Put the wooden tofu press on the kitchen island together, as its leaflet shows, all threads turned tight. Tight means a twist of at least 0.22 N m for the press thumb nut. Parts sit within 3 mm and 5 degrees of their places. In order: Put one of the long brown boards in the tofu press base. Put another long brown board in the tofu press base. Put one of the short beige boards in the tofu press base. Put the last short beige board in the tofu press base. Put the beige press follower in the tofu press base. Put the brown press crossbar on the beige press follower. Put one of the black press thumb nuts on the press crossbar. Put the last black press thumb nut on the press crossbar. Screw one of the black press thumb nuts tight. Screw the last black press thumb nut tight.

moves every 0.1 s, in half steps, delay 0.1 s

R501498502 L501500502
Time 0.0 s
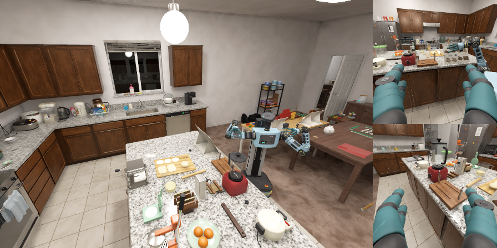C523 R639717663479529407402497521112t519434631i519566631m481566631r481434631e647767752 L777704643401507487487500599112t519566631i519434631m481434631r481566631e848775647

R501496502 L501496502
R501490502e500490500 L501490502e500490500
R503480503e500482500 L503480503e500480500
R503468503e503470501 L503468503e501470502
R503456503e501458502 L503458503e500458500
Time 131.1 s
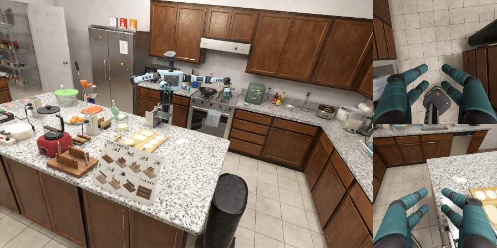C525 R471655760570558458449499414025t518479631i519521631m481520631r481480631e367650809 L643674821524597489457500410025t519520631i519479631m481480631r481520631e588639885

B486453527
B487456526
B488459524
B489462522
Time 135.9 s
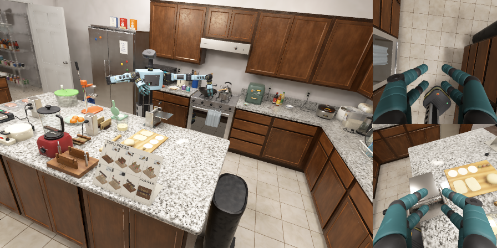C525 R415658731561568460438510422025t518479631i519521631m481520631r481480631e313647773 L595674836525597494477500403025t519520631i519479631m481480631r481520631e524639888

R391514459521546511500
R391514459521546511500
R391516459521546511500
R392516457521546511500
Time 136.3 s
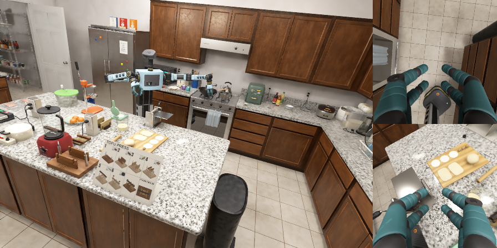C525 R397661723546576455420514442025t518479631i519521631m481520631r481480631e306645778 L595674836525597494477500403025t519520631i519479631m481480631r481520631e524639888

R389520458521544513500
R387524457521544513500
R384530455519546512500
R380534453520546510500
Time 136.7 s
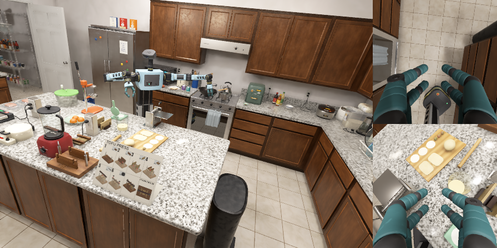C525 R379665716530584455407515465025t518479631i519521631m481520631r481480631e303644782 L595674836525597494477500403025t519520631i519479631m481480631r481520631e524639888

R377540454520546510500
R377548454520544510500
R379556455519542512500
R379564455517540511500
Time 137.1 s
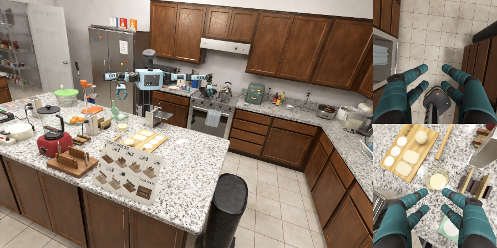C525 R359672708515590459401512492025t518479631i519521631m481520631r481480631e300643785 L595674836525597494477500403025t519520631i519479631m481480631r481520631e524639888

R382572459515536510500
R386578461513532509500
R391586463512528508500
R396594466510524507500
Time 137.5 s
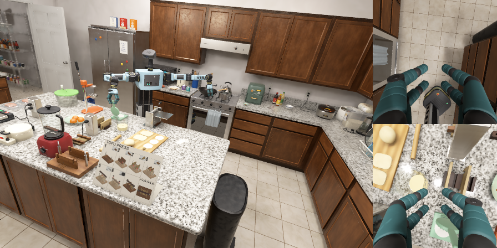C525 R339683701503594466401507513025t518479631i519521631m481520631r481480631e300643786 L595674836525597494477500403025t519520631i519479631m481480631r481520631e524639888

R402596469508520506500
R407596471508518506500
R415588473506516505500
R424580478506516505500
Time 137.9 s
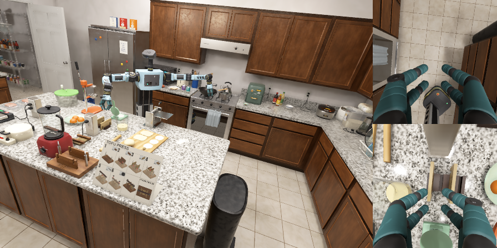C525 R323699696496596472403503524025t518479631i519521631m481520631r481480631e300645785 L595674836525597494477500403025t519520631i519479631m481480631r481520631e524639888

R436568481504514504500
R447556485503510504500
R461542489501508503500
R472530493
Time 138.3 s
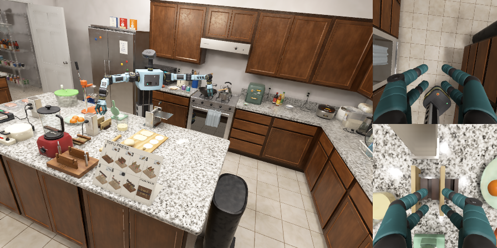C525 R313710693493597475405501532025t518479631i519521631m481520631r481480631e303648782 L595674836525597494477501403025t519520631i519479631m481480631r481520631e524639888

R484518496
R491508500500502500500
hold
hold
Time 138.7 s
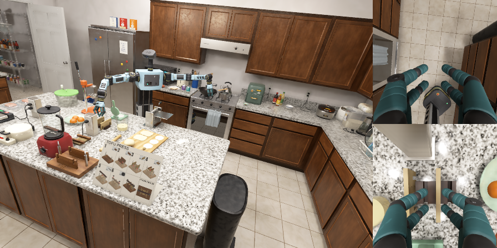C525 R310713692492597475406500534025t518479631i519521631m481520631r481480631e304650781 L595674836525597494477501403025t519520631i519479631m481480631r481520631e524639888

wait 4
R501500503
R503500504
hold
hold
hold
R495514497
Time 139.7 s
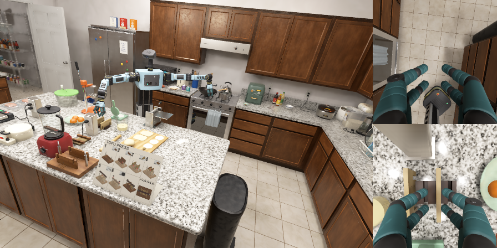C525 R310713692492597475406500534025t518479631i519521631m481520631r481480631e304650781 L595674836525597494477501403025t519520631i519479631m481480631r481520631e524639888

R489532495
R484550492
R484558492501500503500e521516479
R488556496
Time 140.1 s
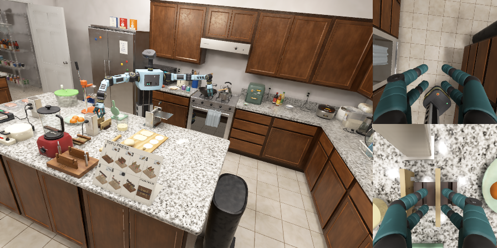C525 R309718691492597476406501534025t518479631i519521631m481520631r481480631e305651780 L595674836525597494477501403025t519520631i519479631m481480631r481520631e524639888

R494544499
R497528501
hold
hold
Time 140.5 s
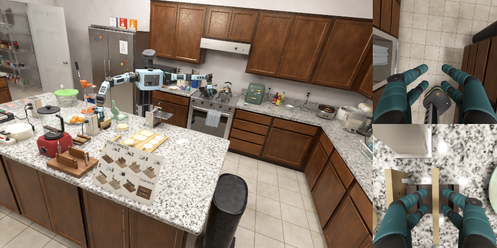C525 R307726690491597476406499534025t518479631i519521631m481520631r481480631e308653778 L595674836525597494477501403025t519520631i519479631m481480631r481520631e524639888

Rt500506500i500494500m500494500r500505500
hold
Rt500506500m500494500r500505500
Rt500506500i500494500m500494500r500506500
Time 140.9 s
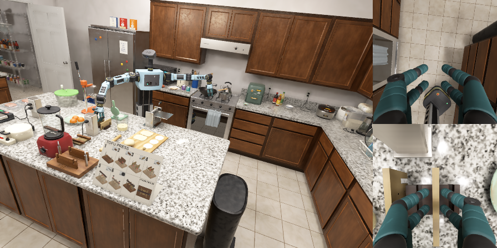C525 R307727690491597476406499534018t518483632i519517631m481517631r481483631e308654777 L595674836525597494477501403025t519520631i519479631m481480631r481520631e524639888

Rt500505500i500494500m500494500r500505500
Rt500502500i500497500m500498500r500503500
Rt500508496i500489495m500488494r500511495
Rt500515492i500479489m500478488r500521489
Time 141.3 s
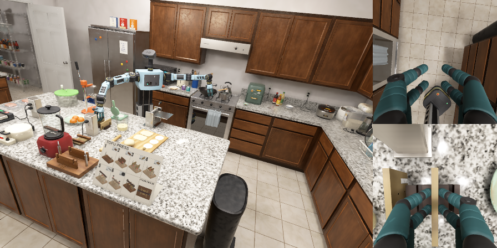C525 R307727690491597476406499534009t518488632i519513632m481513632r481487632e308654777 L595674836525597494477501403025t519520631i519479631m481480631r481520631e524639888

Ri500478488m500477488r500521489
Ri500480489m500479489
Rt500515492i500477487m500476487r500522488
R500494504t500517491i500476486m500474485r500524486
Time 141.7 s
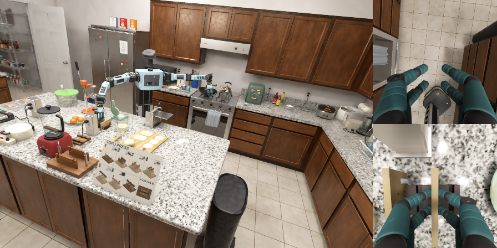C525 R307727690491597476406499534006t518489630i519511631m481511631r481489630e308654777 L595674836525597494477501403025t519520631i519479631m481480631r481520631e524639888

R501490503i500474485m500473484r500525485
R499474502t500518491i500473484m500471483r500527484
R499454502t500519490i500471482m500470481r500528483
R501430503
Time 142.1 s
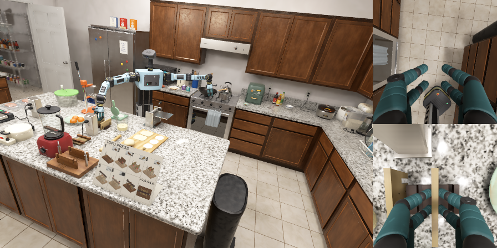C525 R307725690491597476406499534006t518489630i519511630m481511631r481489630e308653778 L595674836525597494477501403025t519520631i519479631m481480631r481520631e524639888

R501410503
R501400503
R499404502
R498432504
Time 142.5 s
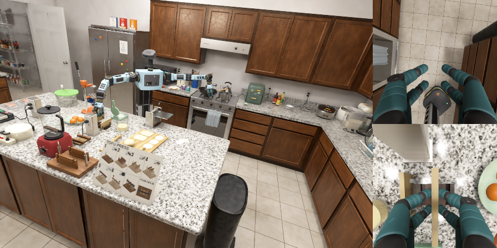C525 R308713690491597476406499534005t518490630i519511630m481511631r481489630e306650779 L595674836525597494477501403025t519520631i519479631m481480631r481520631e524639888

hold
hold
R499496502
hold
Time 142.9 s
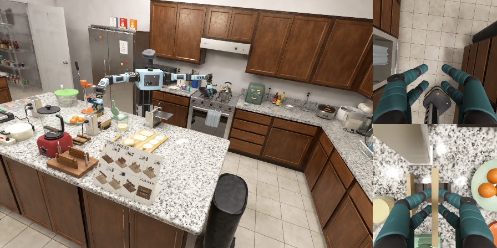C525 R307704690491597476406499534005t518490630i519511630m481511631r481489630e305648780 L595674836525597494477501403025t519520631i519479631m481480631r481520631e524639888

hold
R503486508498492499500
R507472513498486499500
R511456519496478498500
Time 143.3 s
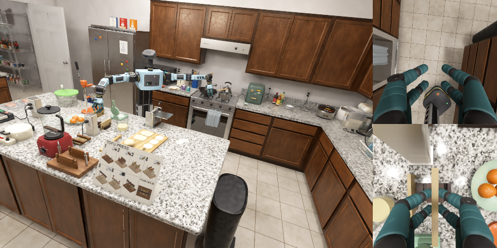C525 R308703690491597476405499532005t518490630i519511630m481511631r481489630e305648780 L595674836525597494477501403025t519520631i519479631m481480631r481520631e524639888

R513446522496472498500
R518436527496466500500
R521426530496462500500
R523418534496458500500
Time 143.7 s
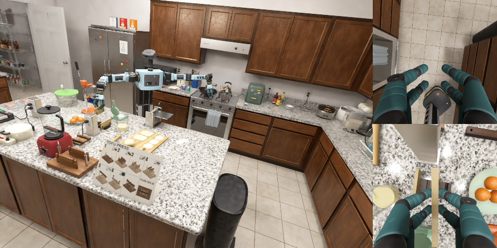C525 R310695694496596472401500516005t518490630i519511630m481511631r481489630e301645784 L595674836525597494477501403025t519520631i519479631m481480631r481520631e524639888

R524412537494454499500
R524410537494452499500
R524408537494452499500
R526408538496452500500
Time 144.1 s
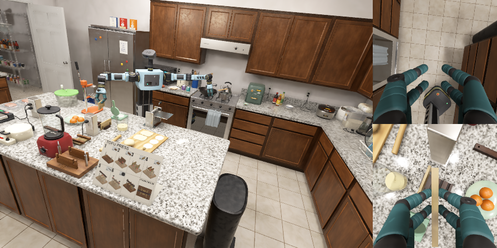C525 R315680699503595468400500490005t518490630i519511630m481511631r481489630e297642790 L595674836525597494477501403025t519520631i519479631m481480631r481520631e524639888

R528410538496450498500
R530414542496450498500
R536416545496450498500
R542420550496452500500
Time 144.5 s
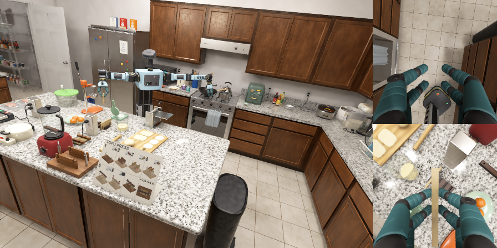C525 R319666705512594468407500463005t518490630i519511630m481511631r481489630e296640793 L595674836525597494477501403025t519520631i519479631m481480631r481520631e524639888

R550424556496452500500
R558430563497450501500
R566436569497450501500
R576444576499450502500
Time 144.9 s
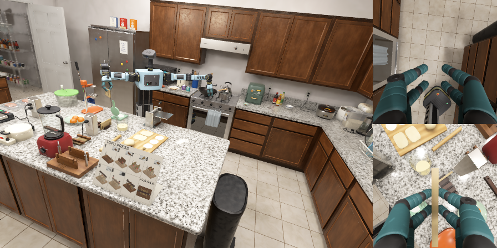C525 R328654714520593470420498439005t518490630i519511630m481511631r481489630e295640794 L595674836525597494477501403025t519520631i519479631m481480631r481520631e524639888

R584450582500452500500
R592458589502452501500
R597466591502454501500
R601474593502456501500
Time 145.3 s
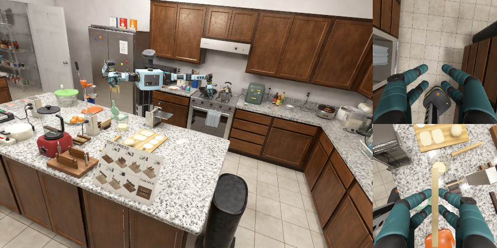C525 R342646727527593475440496420005t518490630i519511630m481511631r481489630e295639794 L595674836525597494477501403025t519520631i519479631m481480631r481520631e524639888

R603482594504460502500
R603490594504462502500
R604494592504464502500
R606500593504466502500
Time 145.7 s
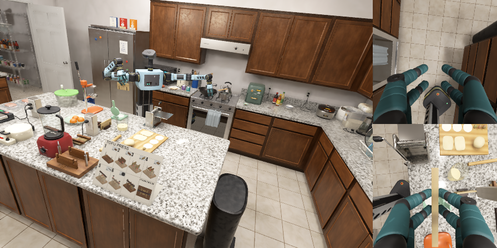C525 R360643742530594482459495409005t518490630i519511630m481511631r481489630e297640790 L595674836525597494477501403025t519520631i519479631m481480631r481520631e524639888

R606504593505468503500e545502446
R606506593505470503500e552496441
R606508593505470503500
R606510593505470503500
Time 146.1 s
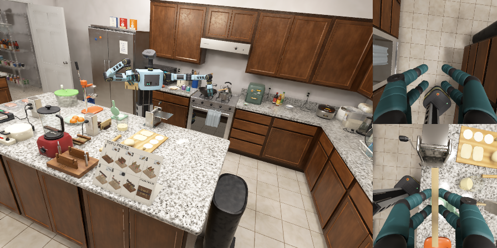C525 R377644757530595489476496403005t518490630i519511630m481511631r481489630e303640782 L595674836525597494477501403025t519520631i519479631m481480631r481520631e524639888

R606512593503470504500
R606512593504472502500
R606510593504472502500
R606510593505472503500e614480443
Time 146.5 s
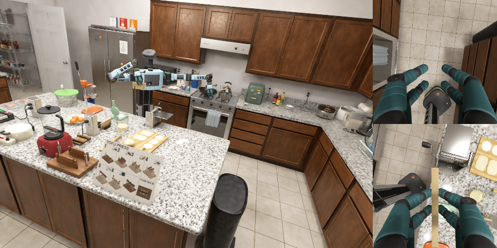C525 R395646772529596495492497400005t518490630i519511630m481511631r481489630e316639771 L595674836525597494477501403025t519520631i519479631m481480631r481520631e524639888

R604510592505472503500e611464457
R597510587504474502500t500518491i500470481m500469480e606464468
R589510580504476502500e604468476
R577508570504480502500
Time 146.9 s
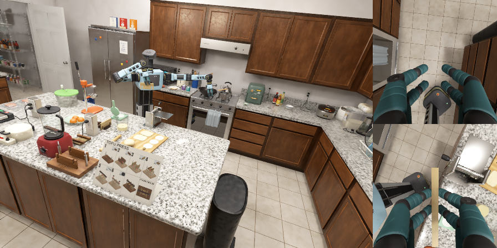C525 R414648788526596501509499400005t518489630i519511630m481511631r481489630e338633761 L595674836525597494477501403025t519520631i519479631m481480631r481520631e524639888

R566506560504482502500
R552506548502486501500
R539504538503490499500
R523502525501494498500
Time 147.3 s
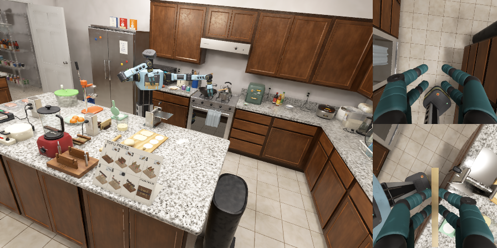C525 R424649796524597505518500402005t518489630i519511630m481511631r481489630e351630760 L595674836525597494477500403025t519520631i519479631m481480631r481520631e524639888

hold
hold
hold
hold
hold
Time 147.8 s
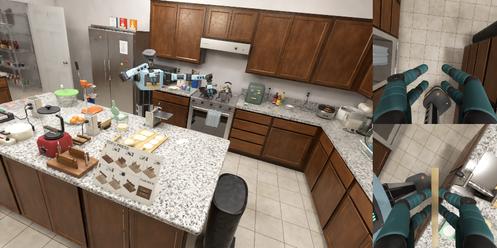C525 R425649798525597505519500402005t518489630i519511630m481511631r481489630e353630760 L595674836525597494477500403025t519520631i519479631m481480631r481520631e524639888

hold
hold
R494500499
hold
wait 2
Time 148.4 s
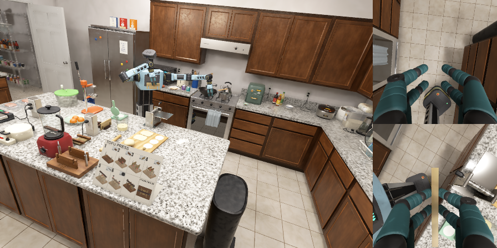C525 R425649798525597505519500402005t518489630i519511630m481511631r481489630e353630760 L595674836525597494477500403025t519520631i519479631m481480631r481520631e524639888

hold
hold
B500500497
B500500491
B500499484
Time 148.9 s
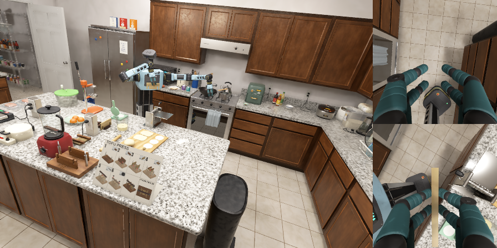C525 R425649797525597505519500402005t518489630i519511630m481511631r481489630e352630760 L595674835525597494476500403025t519520631i519479631m481480631r481520631e524639888

B500498478
B500498472
B500498465
B500498459
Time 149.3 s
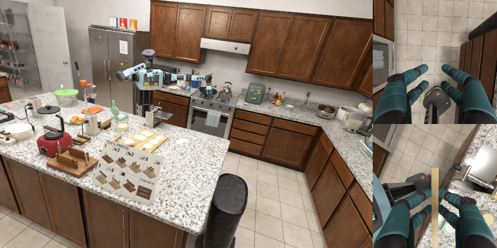C525 R417649795525597503510500400005t518489630i519511630m481511631r481489630e341630764 L590674817525597492467500405025t519520631i519479631m481480631r481520631e525639876

B500497453
B500497448
B500497443
B499497439
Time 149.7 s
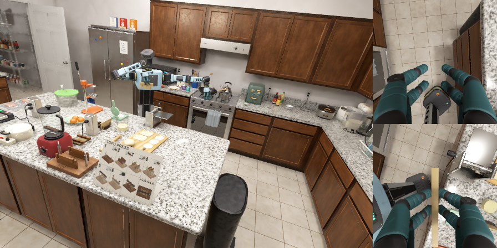C525 R406649792526597500497500400005t518489630i519511630m481511631r481489630e329630770 L580674792523597489455500410025t519520631i519479631m481480631r481520631e523639861

B499496434
B500496430
B500496426
B500495423
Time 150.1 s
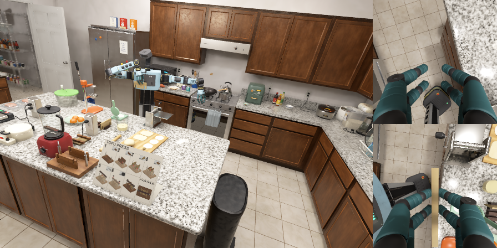C525 R388649791525597494477500403005t518489630i519511630m481511631r481489630e309630785 L559674756521597484438500421025t519520631i519479631m481480631r481520631e517639836

B500495420
B499495418
B499495417
B500495416
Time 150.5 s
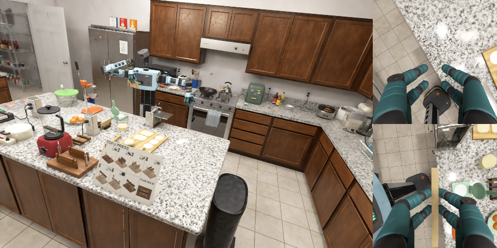C525 R367649794523597489454501411005t518489630i519511630m481511631r481489630e289630807 L524674719516597480421501439025t519520631i519479631m481480631r481520631e503639807

B500495415
Rt500517492 B499495414
B499495415
B500495416
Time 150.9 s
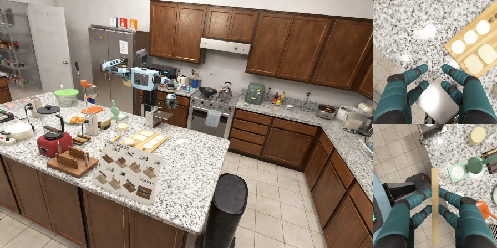C525 R346649804519597483433500426005t518489630i519511630m481511631r481489630e274630836 L478674691511597477408501461025t519520631i519479631m481480631r481520631e481639782

R499498506 B500495417
B499495419
B499496422
B500496424
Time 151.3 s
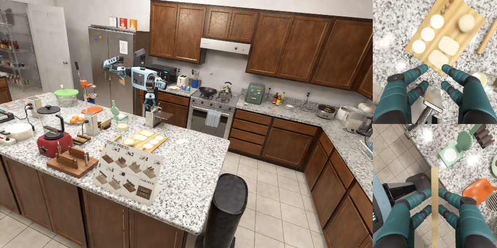C525 R329649818515597479417501445005t518489630i519511630m481511631r481489630e266630867 L429674676505597475401501484025t519520631i519479631m481480631r481520631e454639763

B500496427
B499496431
B499496436
B500496440
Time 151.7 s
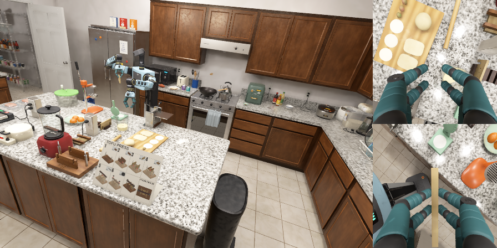C525 R317649833510597476407500464005t518489630i519511630m481511631r481489630e267630895 L385674672499597474400501506025t519520631i519479631m481480631r481520631e427639752

B500497445
B500497450
B500498456
B500498462
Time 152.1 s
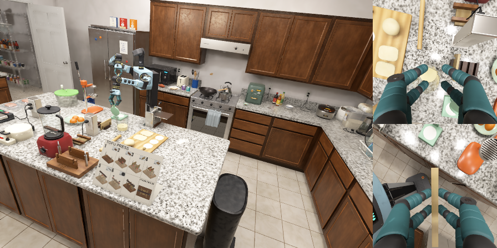C525 R310649846506597475402500479005t518489630i519511630m481511631r481489630e271630915 L351674676495597475402501522025t519520631i519479631m481480631r481520631e405639748

B500498467
B500498473
B500499480
B500499487
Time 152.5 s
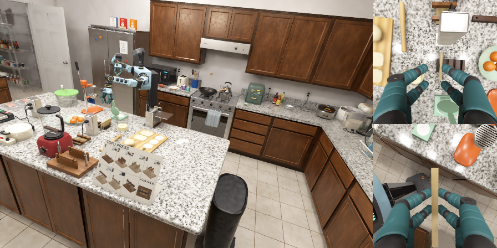C525 R307649853503597475401500488005t518489630i519511630m481511631r481489630e275630928 L333674681493597475405501531025t519520631i519479631m481480631r481520631e391639747

B500500494
hold
hold
hold
